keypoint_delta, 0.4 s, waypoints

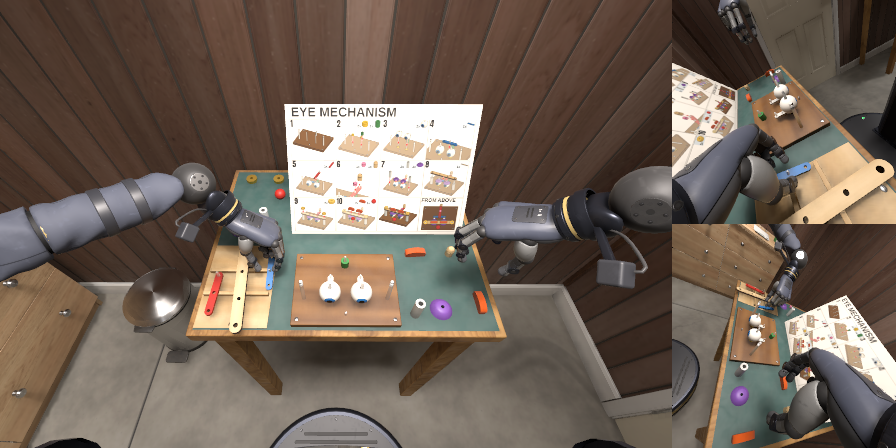R 249 439 262, 0 100 0, -87 0 50, 51, tips 15 14 124, 23 79 125, 7 80 125, -10 40 66, -21 40 59. L -150 564 324, -2 98 -22, -100 -1 1, 11, tips 16 -29 125, 15 -65 126, 6 -44 74, -10 -40 66, -21 -39 60. Base. Head 0 52. Camera 1472, 0 79 61, 100 0 0

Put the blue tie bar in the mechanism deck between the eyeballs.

R499500500505500498497500502t501500500i500500500m500500500r500500500l499500500 L502526499502501501502501501t500500500i500500500m500500500r500500500l500500500 B500500500 E500500
